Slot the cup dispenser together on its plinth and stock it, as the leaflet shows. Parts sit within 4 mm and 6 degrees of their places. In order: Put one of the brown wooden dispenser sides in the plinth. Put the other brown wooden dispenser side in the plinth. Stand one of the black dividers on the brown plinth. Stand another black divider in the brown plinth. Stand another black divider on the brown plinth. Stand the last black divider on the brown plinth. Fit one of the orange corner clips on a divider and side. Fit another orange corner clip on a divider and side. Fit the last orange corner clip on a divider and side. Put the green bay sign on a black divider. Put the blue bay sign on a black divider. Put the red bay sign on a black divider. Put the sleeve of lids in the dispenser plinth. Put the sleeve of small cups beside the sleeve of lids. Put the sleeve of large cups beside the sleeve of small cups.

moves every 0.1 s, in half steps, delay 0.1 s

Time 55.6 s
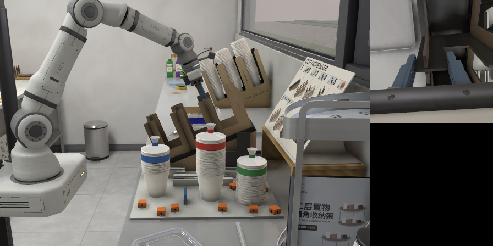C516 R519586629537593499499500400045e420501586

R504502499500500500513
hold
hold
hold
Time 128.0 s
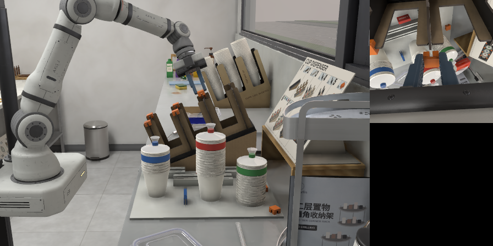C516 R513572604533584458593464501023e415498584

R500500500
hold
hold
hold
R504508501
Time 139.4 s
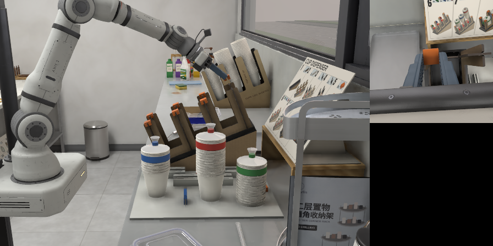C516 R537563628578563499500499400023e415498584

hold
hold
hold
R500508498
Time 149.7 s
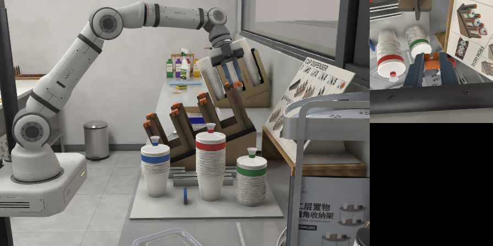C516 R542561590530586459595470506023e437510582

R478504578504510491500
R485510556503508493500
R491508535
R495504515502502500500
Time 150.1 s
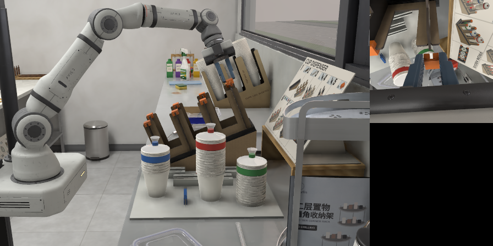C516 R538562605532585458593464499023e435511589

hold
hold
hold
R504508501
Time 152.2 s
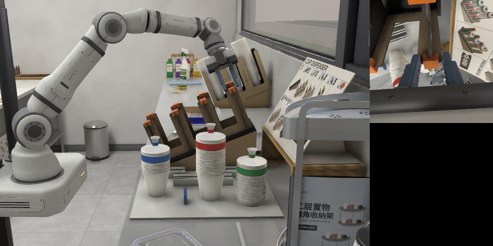C516 R541569606532585459593464498033e438513591

hold
R495490505
R486478509
R462474506503498503500
R438480497508498507497
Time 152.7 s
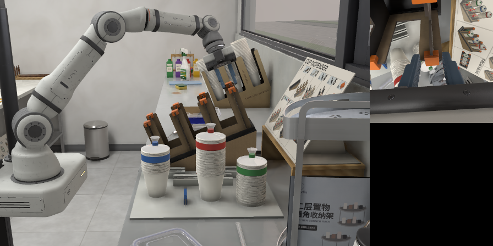C516 R539566607532586459593465498033e437513591

R416500481512498510500
R403520470513496514500
R400530464516496517500
R402534462516496517500
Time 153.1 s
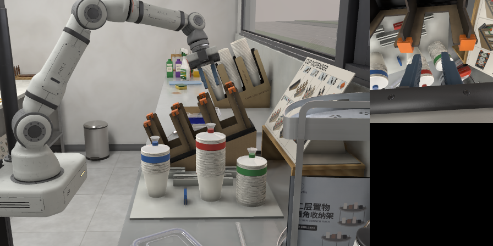C516 R521568603526591467596472498030e424502584

R402540464516496515500
R405546465516496515500
R409552468515498513500
R413558467513498514500
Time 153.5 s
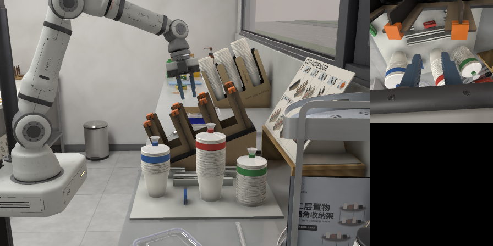C516 R500577596517596479598482498030e409494575

R418564469513496514500
R420568472513496512500
R424572471513496512500
R425574473513496512500
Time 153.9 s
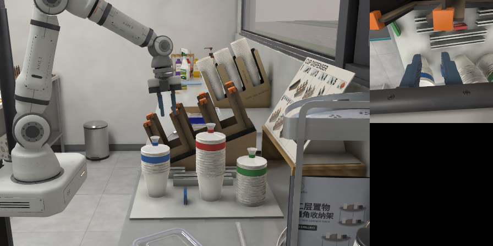C516 R482591589510599488600490499030e399491569

R432580478510498510500
R439586484510498510500
R451594490508498509500
R460598496508498507500
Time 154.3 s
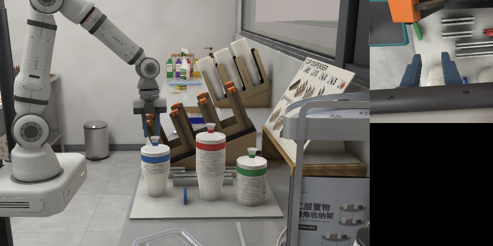C516 R468608585503600497600497501030e397490567

R472596504
R484586510502500502500
R494564510
R497540507
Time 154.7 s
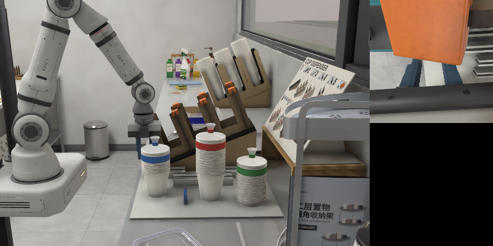C516 R463628586500600499600500501030e409493571

R498518502
hold
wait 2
R500506500
R498516500
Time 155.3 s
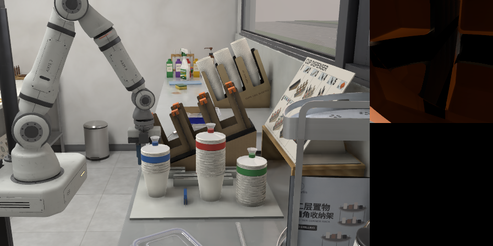C516 R463631586500600499600500501030e413495572

R498526500
R498530498
R498526498
R498520498
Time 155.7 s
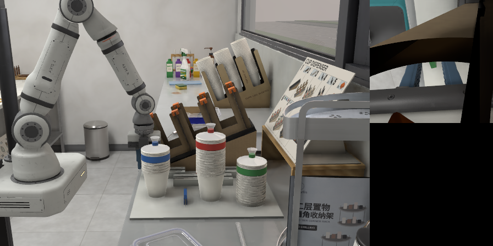C516 R463636586500600499600500501030e417497574

R498510500
hold
hold
R500500500500498500470
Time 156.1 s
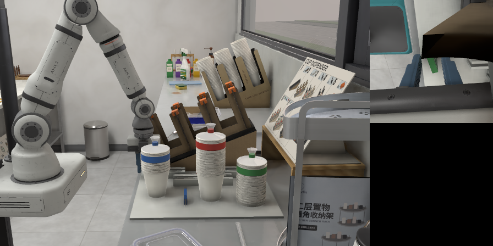C516 R462639586500600499600500501030e420498574

hold
hold
hold
hold
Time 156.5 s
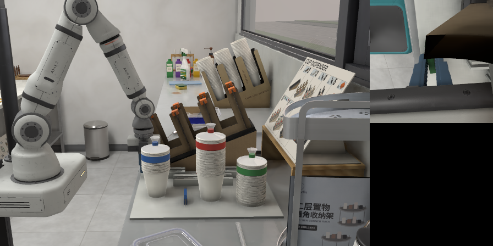C516 R462639586500600499600500502009e420498574

hold
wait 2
R500488500
R500474498
R493452495
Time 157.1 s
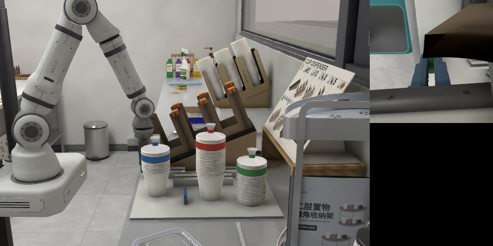C516 R462638586500600499600500502008e419498574

R485434495502502498500
R467422501501502494500
R449424511500500492500
R433432523499500488500
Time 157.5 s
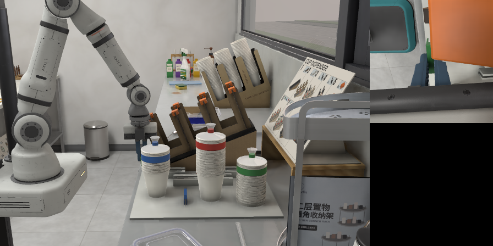C516 R459625586503600500600497501008e404492570

R431442533501502485500
R447444550501502485500
R475444565501502485500
R510448576501500485500
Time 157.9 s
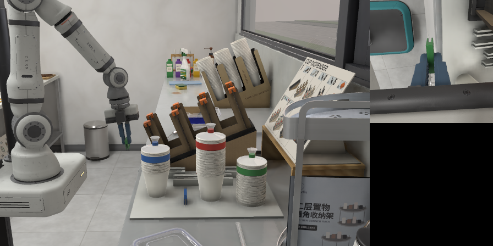C516 R446612593513599500599487501008e380488563

R540454579503500487500
R558464578503502487500
R565476572501502484500
R564504552500502482500
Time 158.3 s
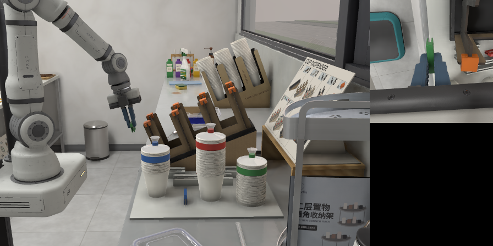C516 R452602609523597501597477500008e380488564

R560528530502500481500
R543534511503500487500
R525526501502500491500
R510514498
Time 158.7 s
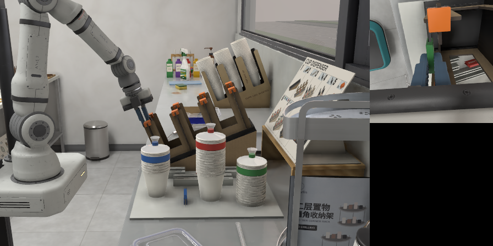C516 R464606617534594501594466499008e390489572

hold
hold
hold
R510502498
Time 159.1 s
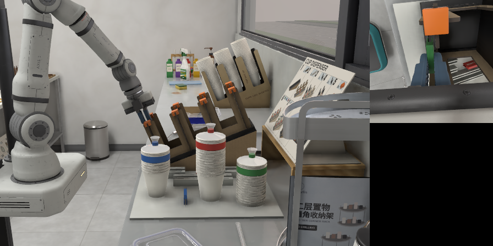C516 R465608616536593501593464499008e391490573

R520506498
R520512500
R513514501
R508516500
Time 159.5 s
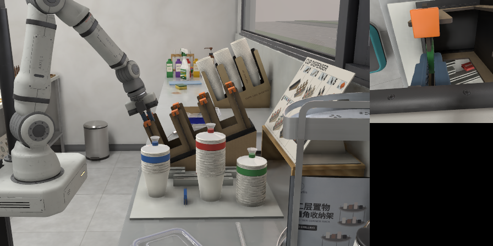C516 R469609616536593501593464499008e394490574

R506516499
R504510499
hold
hold
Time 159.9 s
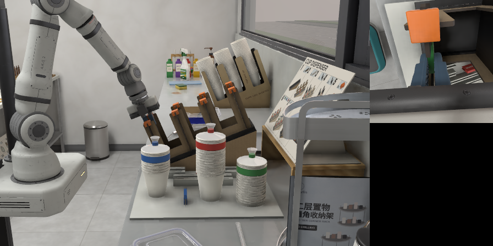C516 R470612616536593501593464499008e396491576

R504508501
R506516501
R508518500
R506514499500500500512
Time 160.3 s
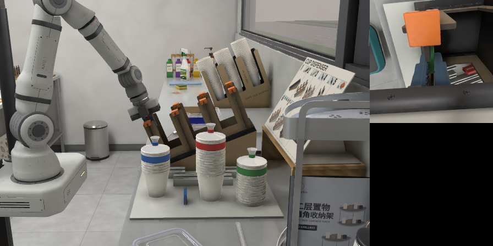C516 R471614616536593501593464499008e398491577

hold
hold
hold
hold
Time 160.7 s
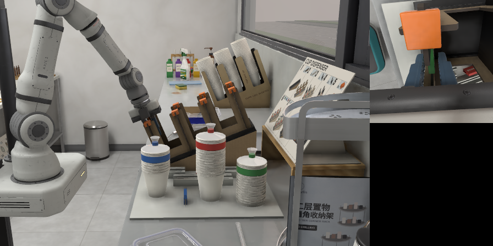C516 R471616616536593501593464499020e400492578

hold
R496488501
R490474500
R480450502502502502500
R474428504505506505500
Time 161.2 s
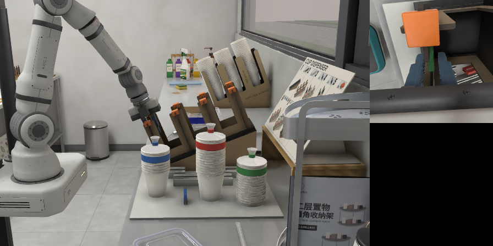C516 R470613616536593501593464499020e397491577

R476412491508508509500
R480408474508508510505
R495418448508508510500
R507434427508508510508
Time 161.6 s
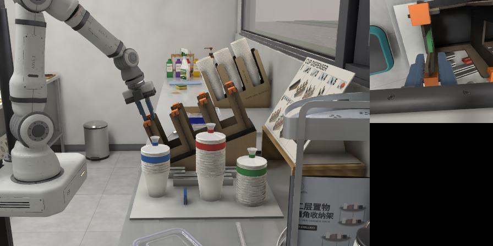C516 R466596614531595504595469492021e384488567

R520454414508506510500
R529468406506506509500
R532476403506506507500
R534480401504508507505
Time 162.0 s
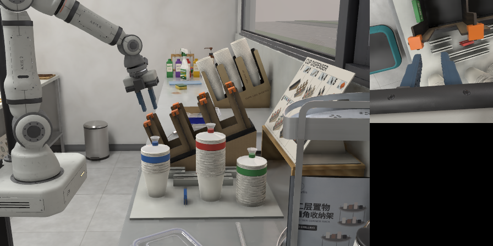C516 R469585597525596509596477486029e376488561

R533486399504508507500
R533494399504508509500
R533500399504506509500
R533504399504506507500
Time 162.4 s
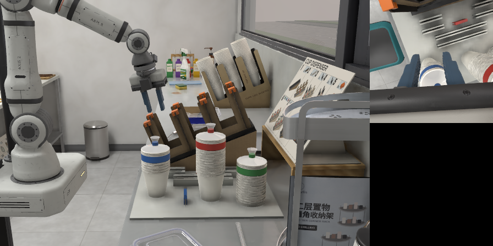C516 R476582576520597512596483480034e379488562

R533510399504508507500
R533516399504508507500
R533522399504506509500
R533526399504506509500
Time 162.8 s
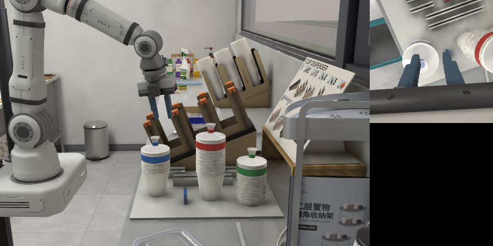C516 R482583555515598515596489475034e389489560

R532536403504508507500
R530548412504508507500
R530566428502506508500
R527582445501504506500
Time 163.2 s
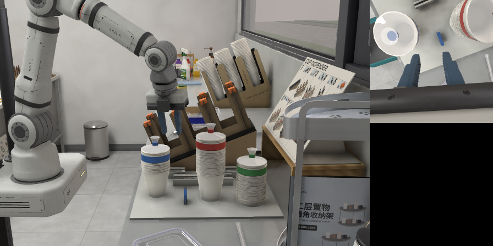C516 R489590535510598519595496470034e404492552

R520588469
R514584491500502502500
R507562503
R505540503
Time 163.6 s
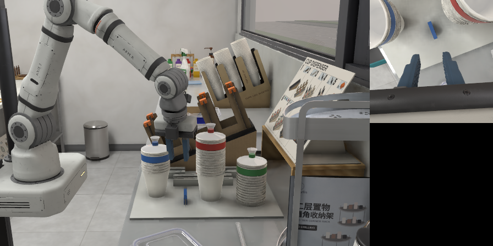C516 R493608527507598520595500468034e418498545

R500516502
R498504502
hold
hold
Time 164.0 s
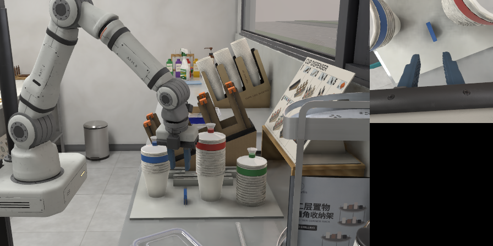C516 R494613528507598520595500468034e421499544

R500512502
R503526505
R507550513
R508568517
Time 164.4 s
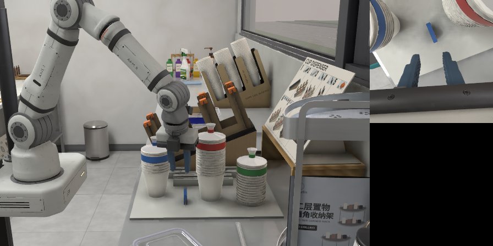C516 R494615528507598520595500468034e422500544

R508574517
R507570515
R505558513
R504546511
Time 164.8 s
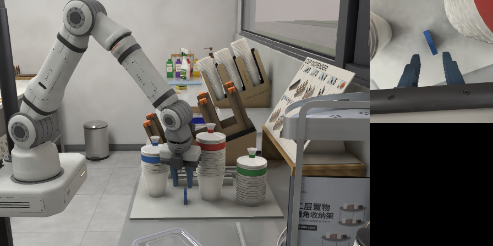C516 R496630532506598520595500468034e431506543

R504534507
R501526506
R500516502
hold
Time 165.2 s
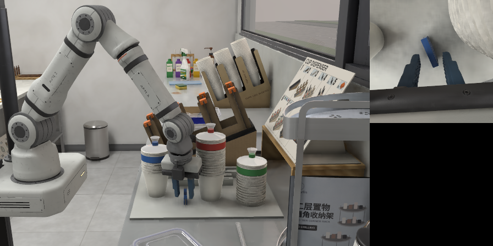C516 R496638534506598520595500468034e436509542

hold
R498498500500500500466
hold
hold
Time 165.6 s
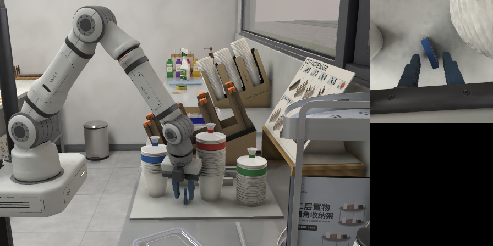C516 R496639534507598519595500468030e437510542

hold
R500500500
hold
hold
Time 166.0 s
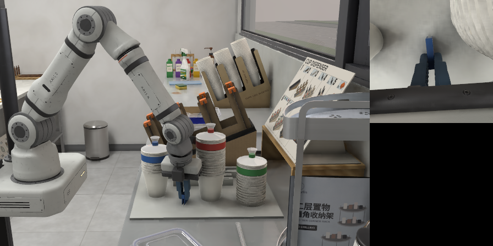C516 R496639534506598519595500468008e437510542

hold
R500488498
R499472496
R499444494
R497422495
R495404497500500498500
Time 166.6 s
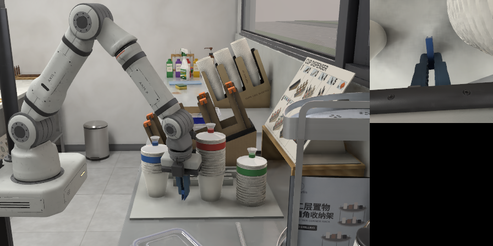C516 R496633533507598519595500468008e433507543

R492398502500498498500
R491396516500496498500
R490400531501496496500
R488406548501496494500
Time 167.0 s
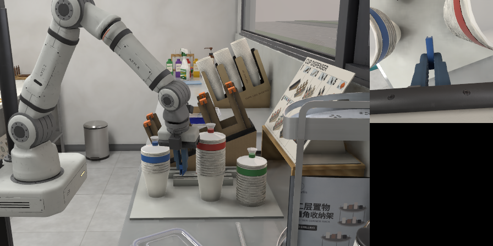C516 R495612534508598519595498469008e420499547

R484414561501494494500
R485426573500492492500
R485436583500490490500
R482444590500490490500
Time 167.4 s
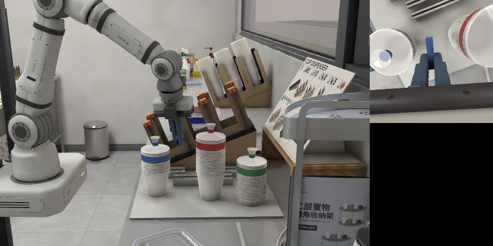C516 R492594546513597519596493473008e406492555

R481450594500490490500
R482458596499490488500
R482464598499490488500
R481472600499490488500
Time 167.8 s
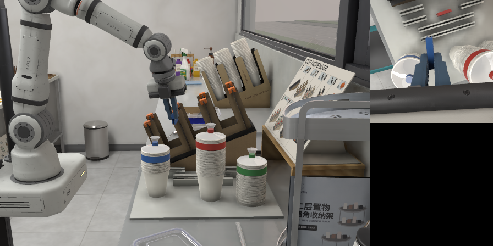C516 R489583566519596519597485480008e393489561

R483478602499490488500
R481486604499490488500
R481492604499490486500
R484502606499490486500
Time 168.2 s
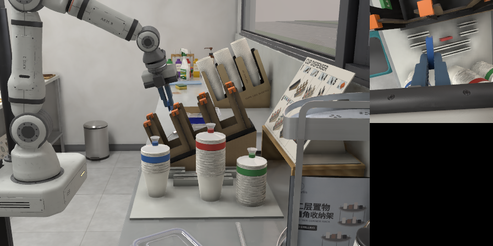C516 R485578587526595519596476487008e384488563

R489514603499490488500
R503538591497490488500
R518560576498492490500
R529574549498494492500
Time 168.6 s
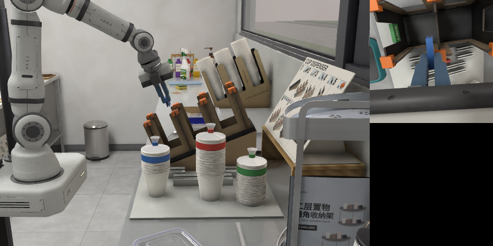C516 R483581608534592519594466495008e385488565

R536574523
R530558506
R520536498
R507516496
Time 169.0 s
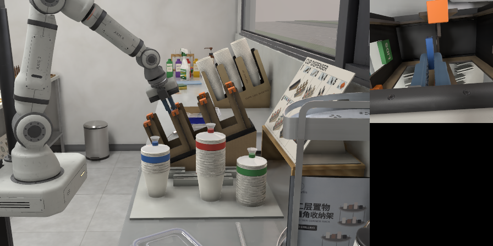C516 R489596615536591520593463498008e397490571

hold
hold
hold
hold
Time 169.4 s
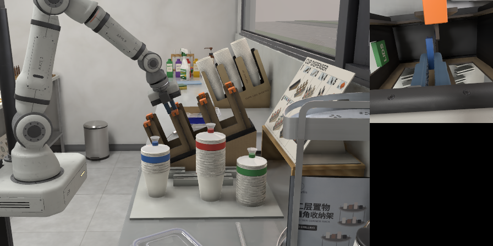C516 R490597615537591520593463498008e399491572

R512504497
R522508495
R522512497
R516514499
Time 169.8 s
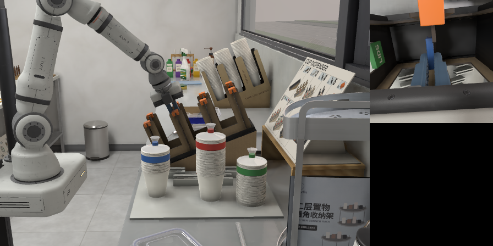C516 R493599614536591520593464498008e401491572

R514514499
R515516501
R512510499502502498500
R510504500
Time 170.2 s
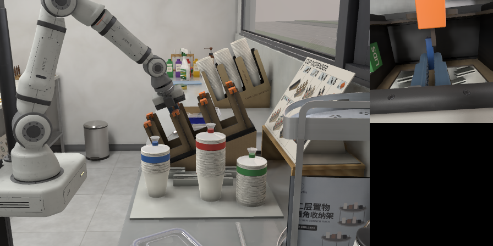C516 R494602614536591519593464498008e404492573

hold
hold
R512508499
R514516499
R516520501
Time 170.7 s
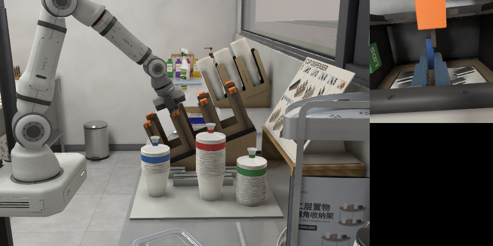C516 R494602614536591520593464498008e405493574

R515516501502500498512
R512510499
hold
R512508499
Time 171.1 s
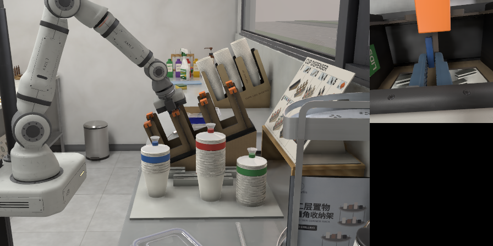C516 R495604614536591519593463498017e407493574

hold
hold
hold
hold
